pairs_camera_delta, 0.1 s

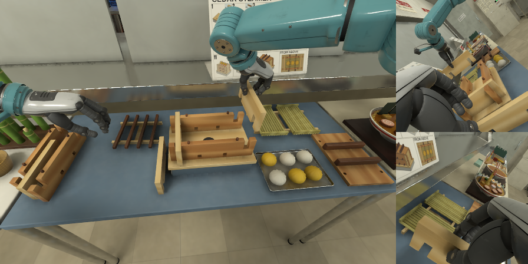R 164 -128 529, -1 50 87, 100 -7 6, 11, tips 16 33 124, 24 59 126, 7 59 125. L -250 -5 419, 39 57 72, -88 47 10, 18, tips 15 -30 124, 24 -63 126, 7 -64 125. Base. Head -5 45. Camera 497, 0 -71 -70

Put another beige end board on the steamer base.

R: position x=-20 y=+29 z=-18 rotation rx=-0.3 ry=+0.7 rz=+0.1 grip=-11 thumb thumb_x=+2 thumb_y=+14 thumb_z=-5 index index_x=-1 index_y=-7 index_z=-2 middle middle_x=-1 middle_y=-7 middle_z=-2 | L: position x=+0 y=+0 z=+0 thumb thumb_x=+0 thumb_y=+1 thumb_z=+0 index index_x=+0 index_y=+0 index_z=+0 middle middle_x=+0 middle_y=+1 middle_z=+0 | base forward=+0 left=+0 turn_left=+0.0 | head pan=-0.1 tilt=+0.0
